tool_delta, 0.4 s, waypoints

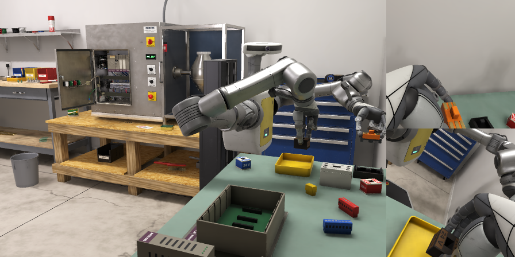R 360 293 1129, 1 100 -1, 55 0 84, 31, tips 15 27 134, 25 74 135, 7 74 135, -11 47 60. L 605 287 1164, -37 62 -69, -88 1 47, 29, tips 13 -19 134, 17 -82 135, 7 -48 68, -11 -47 60. Base. Camera 1218, 0 22 98, 100 1 0

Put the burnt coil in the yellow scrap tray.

R504499501500501500485t501519495i499490498m500490497r500500500 L500500500500500500485t502477495i502523495m500500500r500500500 B500500500
